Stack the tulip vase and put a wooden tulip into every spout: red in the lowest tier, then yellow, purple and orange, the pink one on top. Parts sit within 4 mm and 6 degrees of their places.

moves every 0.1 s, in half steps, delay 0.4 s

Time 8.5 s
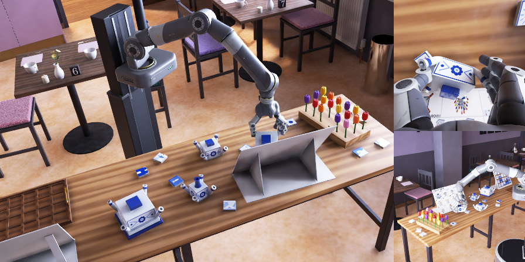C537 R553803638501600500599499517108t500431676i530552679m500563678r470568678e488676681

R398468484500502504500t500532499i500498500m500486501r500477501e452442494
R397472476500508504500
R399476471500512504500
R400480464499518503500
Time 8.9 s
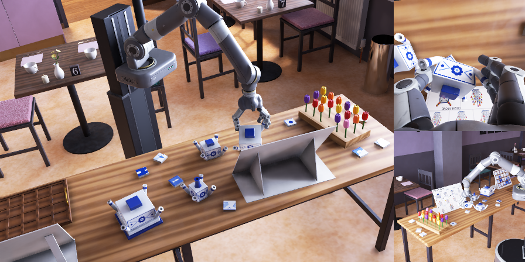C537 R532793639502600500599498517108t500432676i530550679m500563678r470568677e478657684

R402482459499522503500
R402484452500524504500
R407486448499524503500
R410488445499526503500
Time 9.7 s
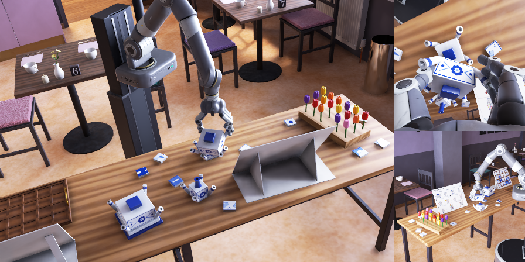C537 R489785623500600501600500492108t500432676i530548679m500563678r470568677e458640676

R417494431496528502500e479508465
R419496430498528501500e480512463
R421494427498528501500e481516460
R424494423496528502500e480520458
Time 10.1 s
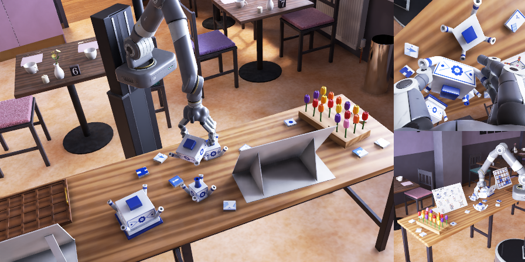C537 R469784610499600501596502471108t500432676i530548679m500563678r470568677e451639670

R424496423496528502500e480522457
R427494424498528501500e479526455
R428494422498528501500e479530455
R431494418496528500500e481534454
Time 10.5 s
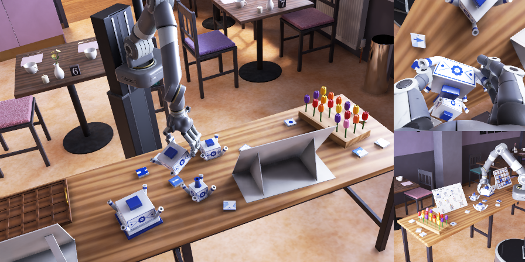C537 R452783594499600501587501451108t500432676i530548679m500563678r470568677e446641661

R433494418496526500500e480538452
R435492417496524502500
R434494415498524501500
R438494413498524501500
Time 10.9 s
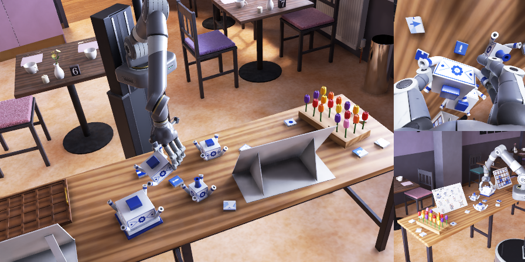C537 R436783576499600501575501433108t500432676i530548679m500563678r470568677e441647651

R438494409497522499500
R443494407497516499500
R448494407497508499500
R452496416497504499500
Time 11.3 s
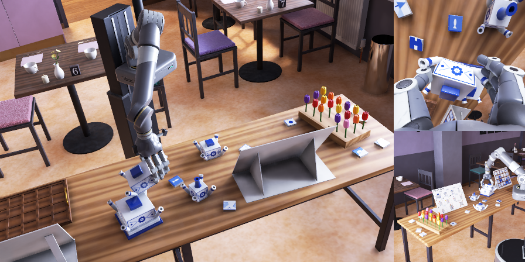C537 R423782560500600501562501422107t500432676i530548679m500562678r470568677e435657640

R457496425
R473506451
R489516479
R500512494
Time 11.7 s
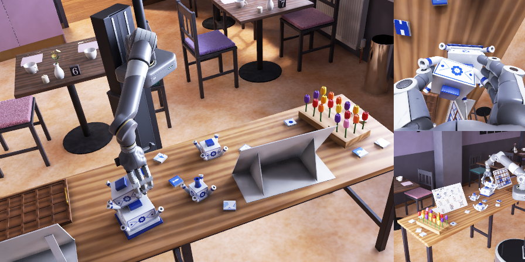C537 R409781538500600501550501413107t500432676i530548679m500562678r470568677e426671628

hold
hold
R500490500497498503500
R505484502495494504500
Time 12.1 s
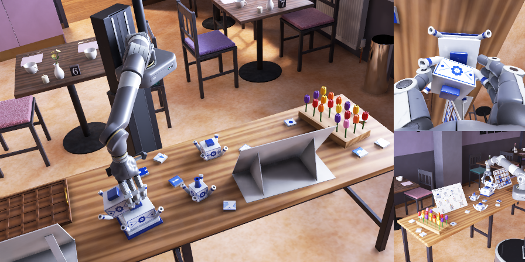C537 R404783529501600501550500413107t500432676i530548679m500562678r470568677e418683622

R516480506495490509500
R525482513495488513500
R536488518494484518500
R537498521494480522500e569480525
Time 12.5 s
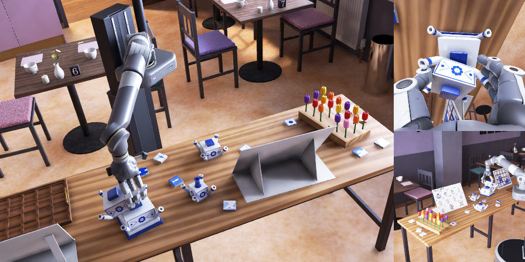C537 R404782529499600499550500414107t500432676i530548679m500562678r470568677e419683622

R535504520493480525500
R535510520492480523500
R532512519493482520500
R525512518494486518500
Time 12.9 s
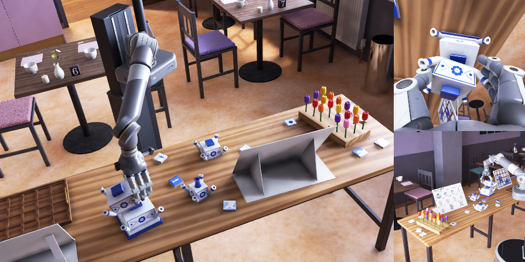C537 R409780532490599495559502419107t500432676i530548679m500562678r470568677e426676626

R518510512497490514500
R511506506498494510500
R503502503
hold
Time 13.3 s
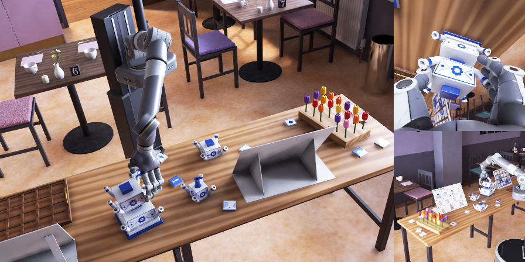C537 R416783536477597488569508428107t500432676i530548679m500562678r470568677e440673632

R501496502501500502500
hold
R500498500
R498498501499500503500
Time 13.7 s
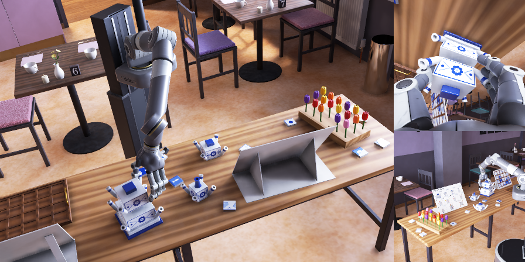C537 R418784537473595486572510431107t500432676i530548679m500562678r470568677e445674634

R498500501498500505500
R501504502496502506500
R501510502
R501514502499500503500
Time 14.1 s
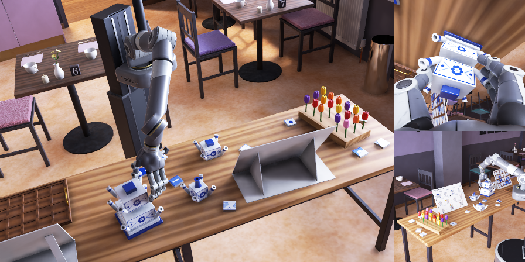C537 R418784537472595486572511431107t500432676i530548679m500562678r470568677e445674634

R500518500
R500520500
R501520502
R501516502
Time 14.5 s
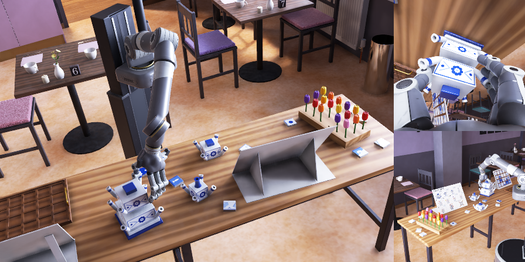C537 R418787537470594485571512430107t500432676i530548679m500562678r470568677e447675635

R500508500
hold
hold
R498502501500500500500t500515501m500493501r500489502
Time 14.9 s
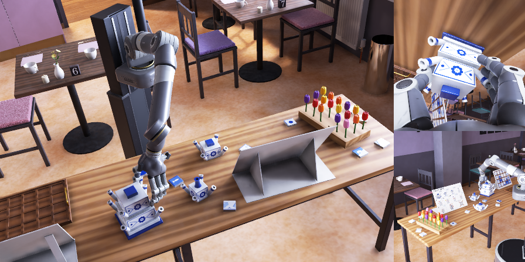C537 R418791537470594485571512431107t500432676i530548679m500562678r470568677e447678633

Rt500499500m500500501r500500501
Rt500498500i500502500m500501500r500501500
Rt500498500i500503500m500502500r500501500
Rt500497500i500505500m500503500r500502500
R498502501t500496500i500512500m500507500r500504501
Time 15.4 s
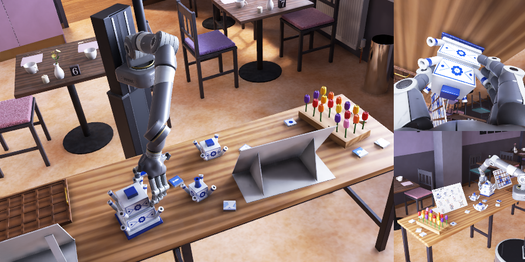C537 R418792537470594485571511431107t500432676i530548679m500562678r470568677e447679633

Rt500488499i500528499m500515500r500509501
Rt500477498i500528500m500526499r500519501
Rt500478498i500524500m500516500r500516500
Rt500488500m500505501r500507500
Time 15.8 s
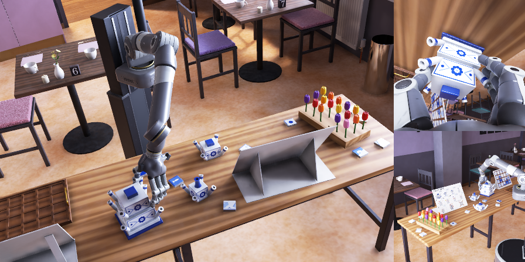C537 R418792537470594485571511431114t500428676i530550679m500565678r470572677e447679633

Rt500500502i500506500m500501500r500501500
R502496499t500505501i500499499m500497500r500495500
R508478492t500513501i500491499m500490500r500488500
R513454486i500491499m500489500
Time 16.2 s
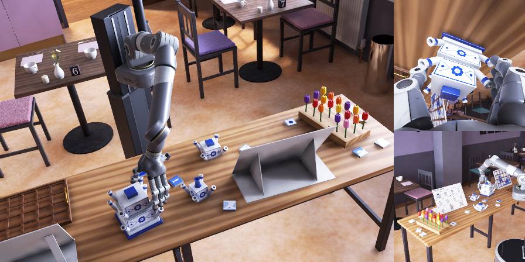C537 R417792537470594485571512431152t500409675i530580679m500589678r470591678e447679633

R516442482t500510499i500490499m500490499r500489499
R517440484t500508499i500496499m500490499r500489499
R526460511501504497500t500507500i500496500m500497500r500496500
R539484542502506495500t500507500i500497500m500496500r500496500
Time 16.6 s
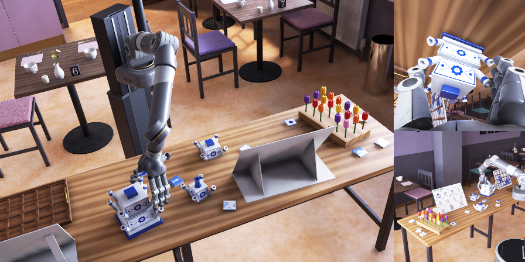C537 R418790536470594485571511431149t500412677i530582679m500584679r470586679e447678633

R552498567502510495500t500502502i500494501m500496501r500496501e537464541
R558500582503512492500t500498499i500498500m500498500r500497500e542460549
R562504587502514490500t500502499m500499500
R558504586504516490500t500510500i500495500m500496500r500495500
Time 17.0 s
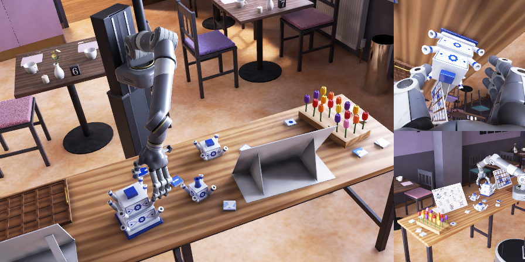C537 R422779535471595486570511430125t500423676i530573678m500572678r470572678e447674635

R558506586504516490500t500502500i500501500m500500499r500501500
R561506587504516490500t500506500i500497500m500497500r500497500
R563506588504514490500t500498499i500503500m500502500r500502500
R561506589504514490500
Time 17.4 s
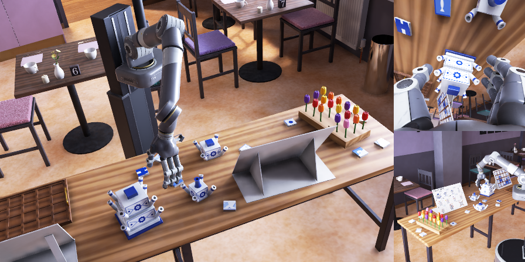C537 R435779552476596489565507424121t500425676i530569678m500570679r470569678e455665646

R559506588504516490500i500502500
R557506589504516490500e514474548
R557506589504516488500r500501500e512474549
R555506590504514488500
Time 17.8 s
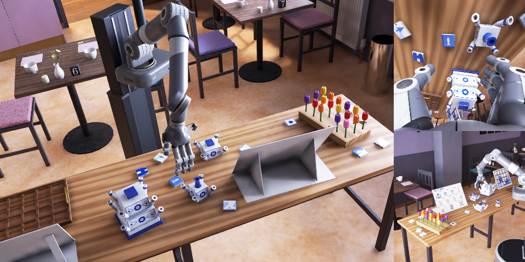C537 R449781571483598493556504417113t500431676i530568678m500568678r470567678e460656657

R555506590504514490500
R554506592505514491500
R554506592505512491500
R553508590503510492500
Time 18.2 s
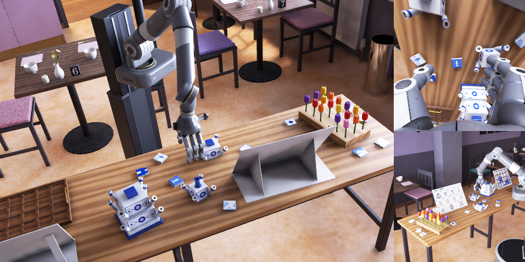C537 R462782591491599496546501411117t500429676i530569678m500569678r470569678e463649668

R548510584
R543514577
R531518552e516502528
R514524522e516510506
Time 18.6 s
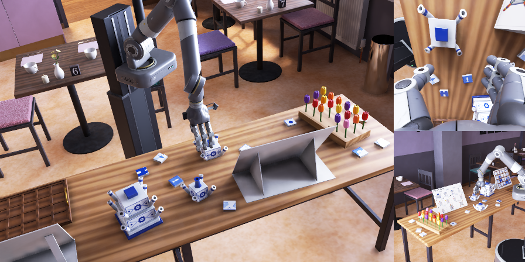C537 R474784611498600499536500407117t500429676i530569678m500569678r470569678e463643679

R502518506e509510496
Re501504497
hold
hold
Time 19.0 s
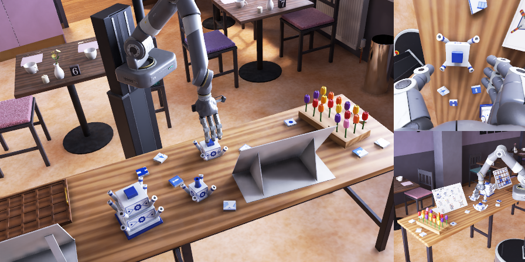C537 R483787627499600500534500406117t500429676i530569678m500569678r470569678e466642688

R499516498t500504500i500497500m500498500r500497500
R498536501499500498500t500505500i500496500m500496500r500496500
R498552501i500496500r500496500
R497562499t500503500i500496500m500496500r500495500
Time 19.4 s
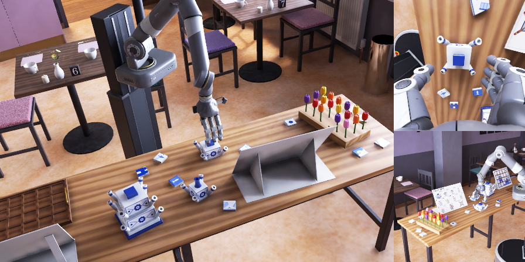C537 R484789628499600500534500406117t500429676i530569678m500569678r470569678e467643687

R500568500t500502500i500496500m500496500r500495500
R500568500t500502500i500496500m500496500
R500556500t500503500i500497500m500496500
R500542500t500503500
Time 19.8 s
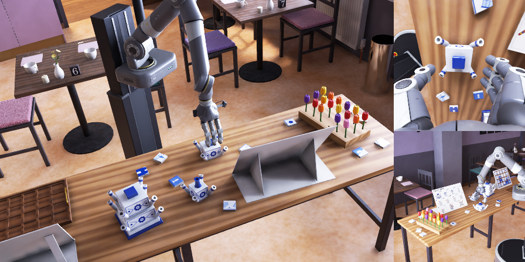C537 R483796628500600500534500406111t500432676i530566678m500566678r470566678e469647684

R500522500t500506501i500496500m500497500r500496500
Rt500502500i500499500m500499500r500499500
Rt500507501i500496500m500496500r500496500
Rt500499500i500501500m500501500r500501500
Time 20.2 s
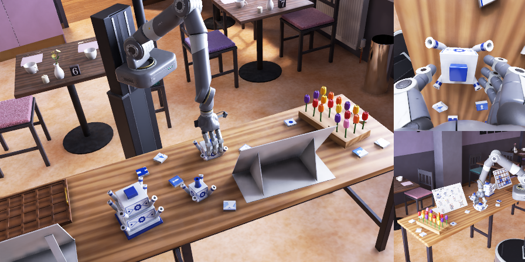C537 R483810628500600500535500406105t500434676i530562678m500562678r470562678e473656676

Rt500502500i500496500m500497500r500496500
Rt500509500i500489500m500489500r500488500
Rt500511500i500488500
Ri500488500m500488500r500488500
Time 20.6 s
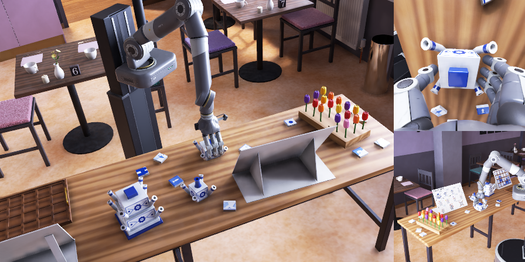C537 R483813628500600500534500406099t500438676i530560678m500560678r470560678e474657674

Rt500495500i500495500m500495500r500500499
Rt500503500r500497500
Rt500517498i500493499m500493499r500492499
Rt500530495i500486498m500486498r500485498
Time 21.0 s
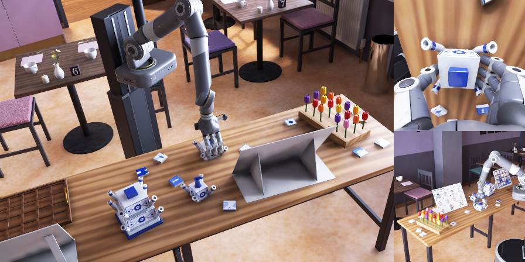C537 R483813628500600500534500406083t500445676i530551678m500551678r470550678e474657674

R500496500t500529495i500485498m500485498r500485498
R500476500t500532494i500480497m500480497r500479497
R497456499i500479497e490472524
R490454491i500480497e488472518
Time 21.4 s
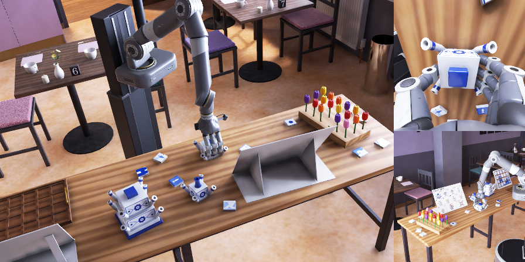C537 R483813628500600500534500406077t500447676i530547678m500547678r470547678e474657674

R480462478e484478503
R462464455502498499500e475482482
R445464436e466484466
R434462426500496500500e461486460
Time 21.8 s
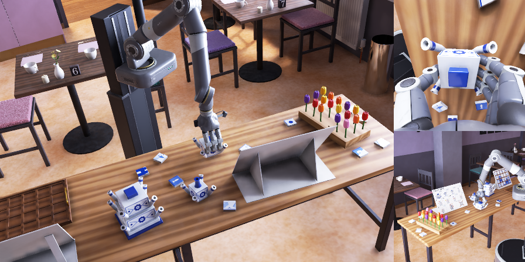C537 R483807627500600500534500406076t500447676i530546678m500546678r470546678e472654677

R433462422e462490462
R435462423500496500500
R437460422500496500500
R436458420498496501500
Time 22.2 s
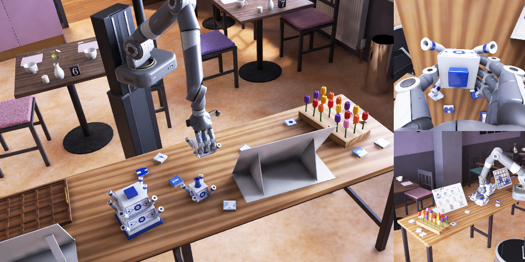C537 R473799617501600500536500407076t500447676i530546678m500546678r470546678e467650674

R439458422498496501500
R441458423500496500500
R441456421500496500500
R441454421500496500500
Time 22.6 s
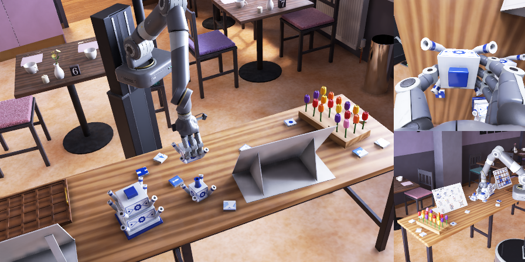C537 R459791599501600500539500408076t500447676i530546678m500546678r470546678e458647665

R443454420500496500500e473512466
R443456420500496500500
R443460420498496501500
R438462420498496501500
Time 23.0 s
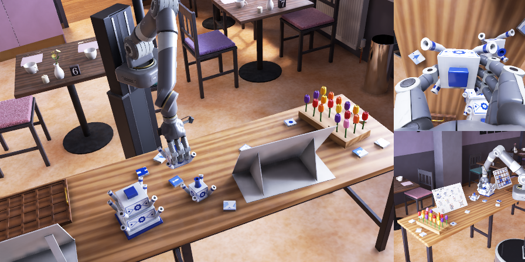C537 R446782582501600500542500409076t500447676i530546678m500546678r470546678e450647657

R438464420500496500500
R437468418500496500500
R435474419499496498500
R432478420497496499500
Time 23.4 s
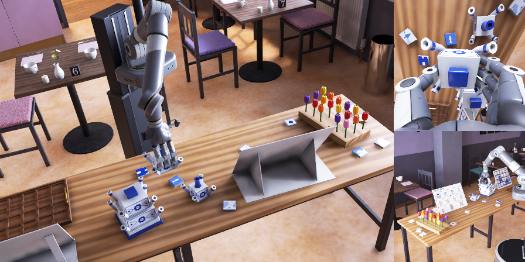C537 R433772564500600500545500411076t500447676i530546678m500546678r470546678e443651649

R428482422498496501500
R431490425
R439498432
R459508454497498499500
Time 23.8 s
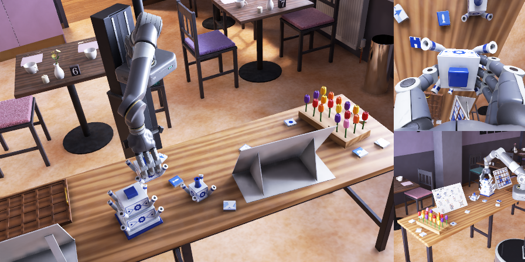C537 R419766546501600501548500412076t500447676i530546678m500546678r470546678e433658638

R480516478
R495512493
hold
hold
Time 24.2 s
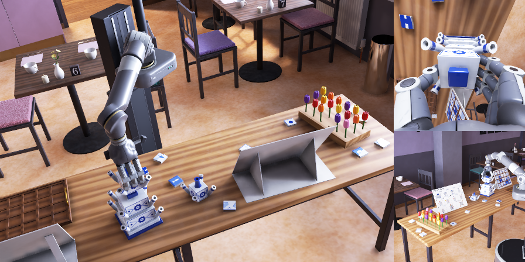C537 R404765531500600501549501413076t500447676i530546678m500546678r470546678e421672626

hold
hold
R503502501
R505506502
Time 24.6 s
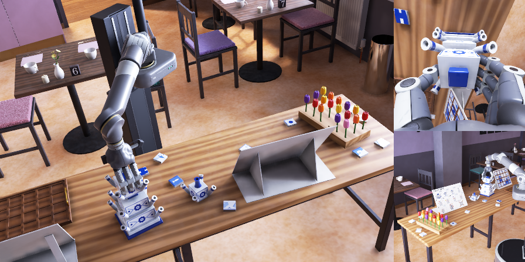C537 R403767529501600500550500413076t500447676i530546678m500546678r470546678e418676624

R505512502
R503516501
R500518500e509514496
R500520500e508512499
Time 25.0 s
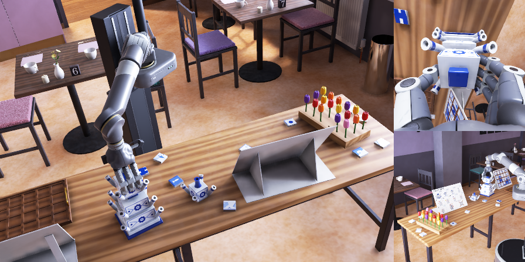C537 R403768529501600500550499413076t500447676i530546678m500546678r470546678e418676624

R501518502
R498512501
R500506500
hold
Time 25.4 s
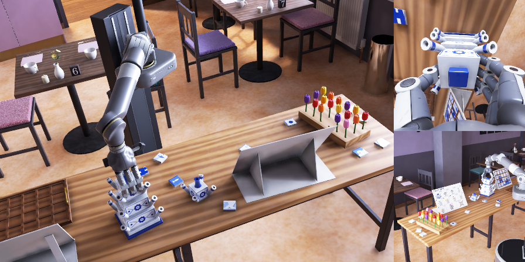C537 R403772529500600500550500413076t500447676i530546678m500546678r470546678e419678624

hold
hold
R501502502t500526496i500487498r500487498
Rt500519499i500498501m500490500r500494501
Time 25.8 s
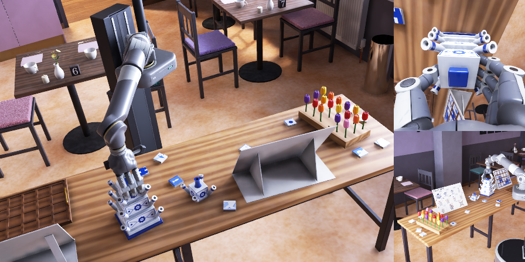C537 R403774529501600500550499413076t500447676i530546678m500546678r470546678e419679623

Rt500497505i500528502m500508504r500525504
R500502500t500475504i500553496m500529503r500550497
Rt500461500i500568482m500535500r500565484
Rt500465496i500545482m500534496r500554477
Rt500479495i500521488m500520496
Ri500512491r500515489
Ri500510492
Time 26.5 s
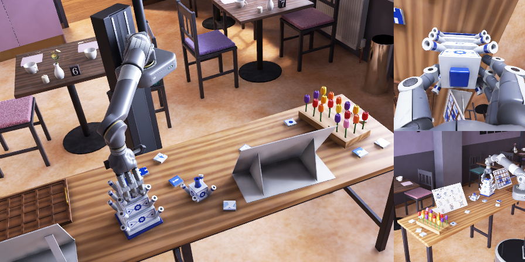C537 R404774530501600500550499413090t500443680i530571681m500556682r470569682e419679623

R500496500t500502499m500496500
R500474500t500511500m500488500
R500450500t500511500
R503440501t500510499m500490499
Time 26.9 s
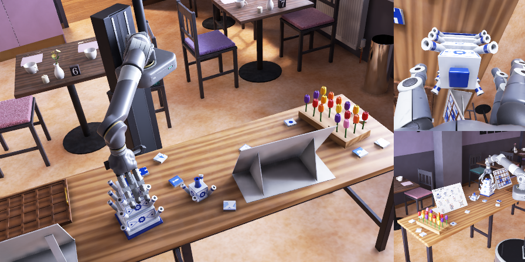C537 R404775529501600500550499413152t500410677i530618663m500589678r470622659e419679623

R508444503t500508499m500490499
R532458508t500507500m500489500
R560474514t500506500m500488500
R585488523501498502500t500507500m500489500
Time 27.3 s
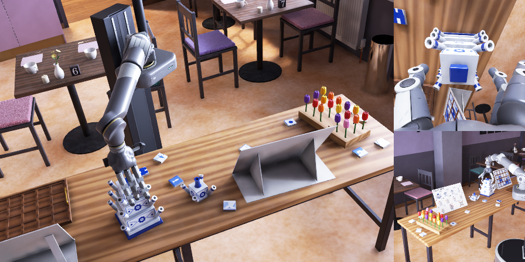C537 R404769529501600500550499413139t500417677i530624657m500579679r470623659e419677624

R597496529499496503500t500507500m500495500
R598504537t500508499m500496500
R593512541500498500500t500508499
R590524545500496500500t500500501m500492500r500501499
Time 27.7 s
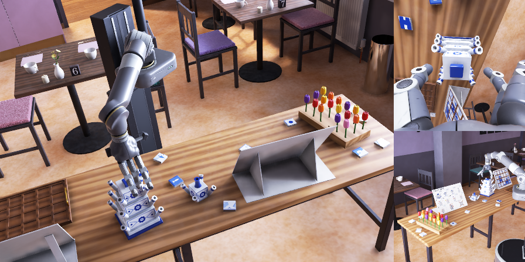C537 R411760531501600499550499413118t500426676i530624657m500567678r470623659e423671627

R590532549t500510501i500497503m500477499r500498501e556486535
R586540551500498500500t500503500i500500499m500501500r500502498e555492533
R582544550502496499500r500504496e548500527
R578552547i500502498r500503497
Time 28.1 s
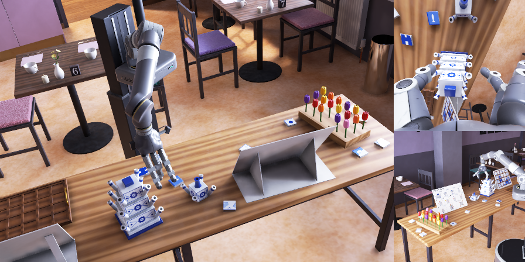C537 R432761539500600499552499414103t500434676i530625657m500560678r470623659e435665634

R577556544502498499500r500505496
R574556536502498499500
R564552528r500505496
R540546513500498500500r500504496
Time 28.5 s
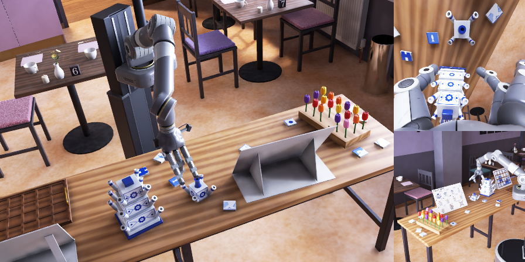C537 R451769549500600499554499416092t500439676i530623658m500554678r470621661e446663641

R518534506r500502498
R503518501
hold
R498500501
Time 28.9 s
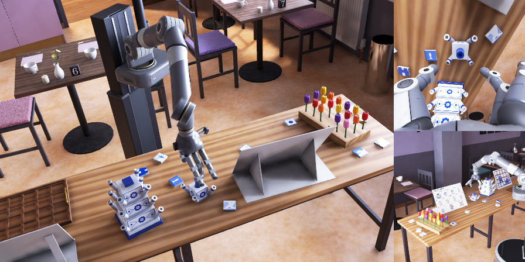C537 R466782557500600500555500416098t500438676i530625657m500559678r470623659e455667644

hold
R500502500t500504500m500496500
R500518500t500505500m500495500
R500538500m500495500
